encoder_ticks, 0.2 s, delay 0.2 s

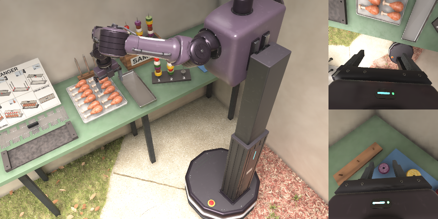R joints 48 53 -87 62 -17 -40 -52, 586 -516 65, 48 -51 -71, -73 -68 -1, 54. L joints -39 122 17 100 -60 20 121, 452 429 293, 0 0 -100, 0 -100 0, 110. Torso joints 946. Base. Camera -533 803 1245, 54 -37 -76, -63 -77 -7
2598,2647,1061,2758,1851,1589,1462,54,1606,3437,2240,3184,1369,2273,3423,110,946,0,0,2048

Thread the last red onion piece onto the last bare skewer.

2597,2639,1058,2749,1855,1587,1459,54,1606,3437,2240,3184,1369,2273,3423,110,946,0,0,2048
